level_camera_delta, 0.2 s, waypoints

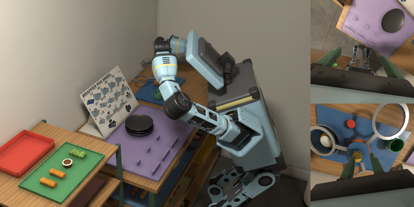R 38 1214 2331, 4 100 3, 4 3 -100, 41. L 30 927 1603, 0 100 0, 10 0 99, 110. Base. Camera 2193, 0 54 84, 100 0 0

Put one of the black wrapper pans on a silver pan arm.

R499494479504483493500 L500500500 B500500500
